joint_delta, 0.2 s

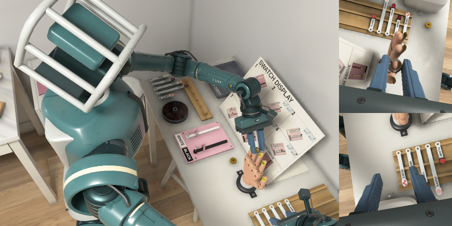R joints 86 46 -102 65 -52 74 -92, 535 -251 973, -12 52 -84, 98 22 0, 44. L joints 60 20 -58 88 -107 74 -22, 523 -25 1014, 14 -57 -81, -97 -23 -1, 21. Torso joints 468. Base. Camera 147 -567 1930, 9 62 -78, 99 -14 0

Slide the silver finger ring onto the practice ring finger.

L477502489489489474483479 B500500500
